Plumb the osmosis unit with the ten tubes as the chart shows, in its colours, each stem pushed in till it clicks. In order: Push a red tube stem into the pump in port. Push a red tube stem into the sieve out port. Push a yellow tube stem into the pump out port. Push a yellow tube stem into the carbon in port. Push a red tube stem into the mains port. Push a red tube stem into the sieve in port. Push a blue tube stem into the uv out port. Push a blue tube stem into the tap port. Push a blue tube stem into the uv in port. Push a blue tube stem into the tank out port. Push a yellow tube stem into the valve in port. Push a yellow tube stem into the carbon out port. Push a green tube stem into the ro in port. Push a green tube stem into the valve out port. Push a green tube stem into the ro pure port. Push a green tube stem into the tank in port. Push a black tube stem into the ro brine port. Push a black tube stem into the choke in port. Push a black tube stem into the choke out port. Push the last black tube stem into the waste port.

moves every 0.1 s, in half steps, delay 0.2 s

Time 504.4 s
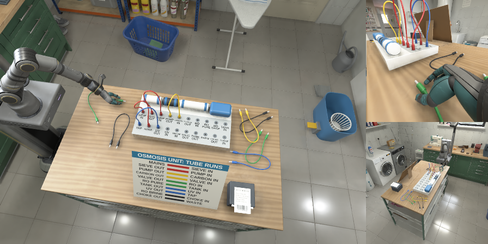C563 R410794439566572523532500405018t513518604i513561605m506536558e329698431

R487474494
R479464492502504499500t500501500
R476460491508508494500m500500501
R477462492521520485500
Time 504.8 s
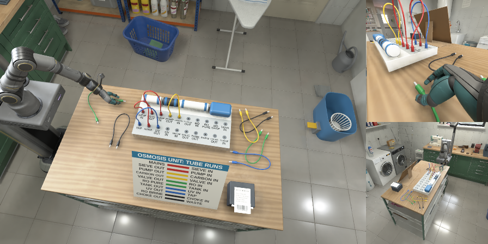C563 R408790438566572523532501405018t513518604i513560605m505537562e326695430

R481470493531532478500
R485476494539540472500
R490480493542542470500
R492478491542542468500
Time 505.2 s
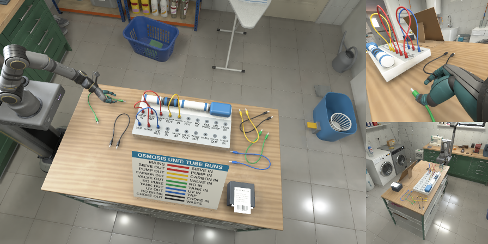C563 R405784437577560521517513402017t513518604i513560605m505536562e322692430

R496478491542542468500
R499478489543540466500
R501480488543540466500
R501480488541540466500
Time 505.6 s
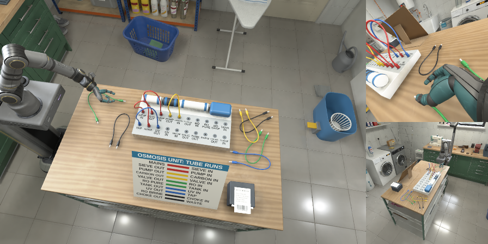C563 R404780435591538513497537407017t513519604i513560605m505536562e322691430

R501480490541540466500
R501478490541538464500
R503478490543538464500
R505478489543538464500
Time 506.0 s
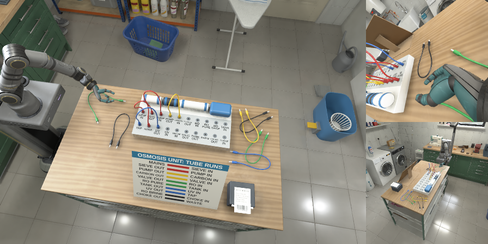C563 R404775433599517497487561422017t513519604i513560605m505536562e322692430

R505478489543538464500
R507478490542536462500
R507478491542536462500
R507478491542536462500
